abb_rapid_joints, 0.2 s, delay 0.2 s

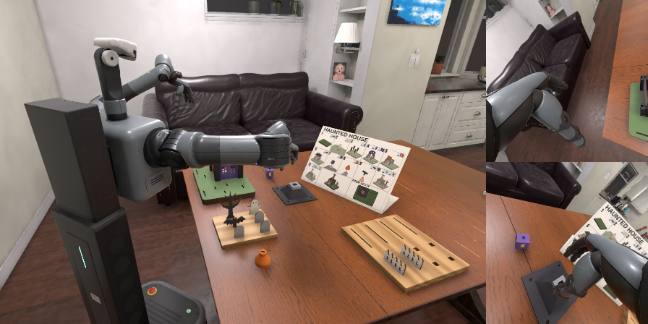R joints 28 97 -41 117 56 -47 60, 579 -408 150, 5 -1 -100, 98 -19 5, 64, tips 16 7 124, 27 87 125, 6 87 125, -13 40 67. L joints 69 63 -35 116 67 -98 58, 582 167 371, 0 0 -100, -100 0 0, 96, tips 17 13 122, 29 -106 123, 6 -107 125, -18 -107 121. Torso joints 587. Base. Camera -508 -747 673, 81 42 -42, 46 -89 1
T_ROB_R: MoveAbsJ [28.3,97.3,-41.0,117.1,56.4,-47.5,59.6], vmax, fine, tool0;
T_ROB_R: g_MoveTo 63.5;
T_ROB_R: Set_thumb [16.4,6.8,123.8];
T_ROB_R: Set_index [27.2,86.7,124.7];
T_ROB_R: Set_middle [5.6,87.0,124.6];
T_ROB_R: Set_ring [-13.1,40.4,66.7];
T_ROB_L: MoveAbsJ [69.1,63.5,-35.1,115.6,67.4,-98.3,57.7], vmax, fine, tool0;
T_ROB_L: g_MoveTo 96.0;
T_ROB_L: Set_thumb [16.9,12.7,122.0];
T_ROB_L: Set_index [29.1,-106.0,123.5];
T_ROB_L: Set_middle [5.6,-106.9,124.6];
T_ROB_L: Set_ring [-18.0,-107.0,121.0];
Set_torso [587.2];
Set_base [0.0,0.0,0.0];

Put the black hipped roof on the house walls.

T_ROB_R: MoveAbsJ [28.1,91.3,-42.4,113.1,47.1,-58.0,75.0], vmax, fine, tool0;
T_ROB_R: g_MoveTo 63.4;
T_ROB_R: Set_thumb [16.5,6.9,123.9];
T_ROB_R: Set_index [26.8,86.9,124.7];
T_ROB_R: Set_middle [5.6,86.6,124.7];
T_ROB_R: Set_ring [-13.2,40.5,67.0];
